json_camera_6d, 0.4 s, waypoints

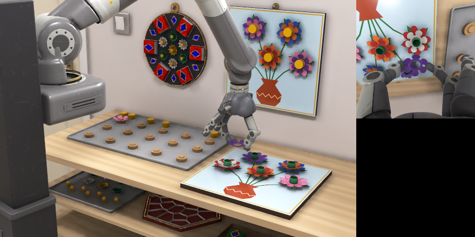R 197 74 1738, 1 92 39, -72 -26 64, 51, tips 0 -39 176, 30 114 166, 0 35 178, -30 114 165. Base. Camera 1527, 1 -95 -32
{"arm": {"position": [0.197, 0.074, 1.738], "rotation": [-0.693, 0.292, -0.659, -0.721, -0.262, 0.642], "gripper": 0.051, "thumb": [0.000, -0.039, 0.176], "index": [0.030, 0.114, 0.166], "middle": [0.000, 0.035, 0.178], "ring": [-0.030, 0.114, 0.165]}, "base": [0.000, 0.000, 0.000]}

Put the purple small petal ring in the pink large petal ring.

{"arm": {"position": [0.296, 0.111, 1.633], "rotation": [-0.779, 0.266, -0.568, -0.627, -0.289, 0.724], "gripper": 0.036, "thumb": [0.000, -0.037, 0.175], "index": [0.030, 0.114, 0.166], "middle": [0.000, 0.033, 0.177], "ring": [-0.030, 0.114, 0.166]}, "base": [0.000, 0.000, 0.000]}
